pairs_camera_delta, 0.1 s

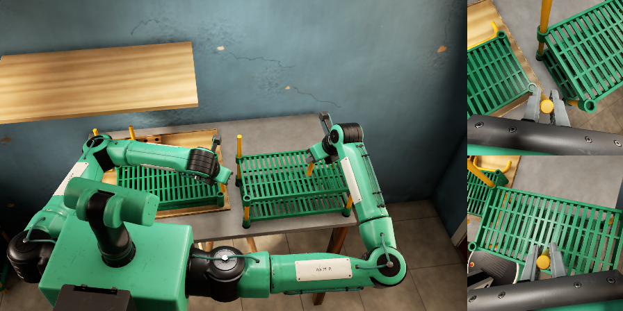R 255 10 1449, -31 32 89, 84 -35 42, 15. L -37 71 1470, 28 24 93, 85 39 -36, 15. Base. Camera 1363, 0 -66 -75

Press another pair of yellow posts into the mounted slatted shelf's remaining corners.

R: position x=+51 y=+9 z=-4 rotation rx=+0.5 ry=+2.0 rz=-0.5 grip=-15 | L: position x=+33 y=+4 z=-23 rotation rx=-0.9 ry=+0.3 rz=+1.7 grip=-15 | base forward=+0 left=+0 turn_left=+0.0
